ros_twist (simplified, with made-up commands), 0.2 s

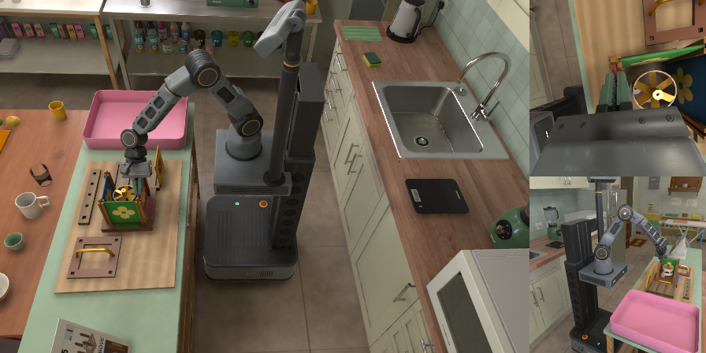R 439 282 184, -3 60 -80, 100 5 0, 4. Base. Camera 106 1133 1336, -8 -62 -78, -100 4 7

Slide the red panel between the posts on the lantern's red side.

twist: {linear: {x: -0.002, y: -0.005, z: -0.064}, angular: {x: 0.00, y: 0.00, z: 0.00}}
gripper: {position: 0.019}
cmd_vel: {linear: {x: 0.000, y: 0.000}, angular: {z: 0.00}}
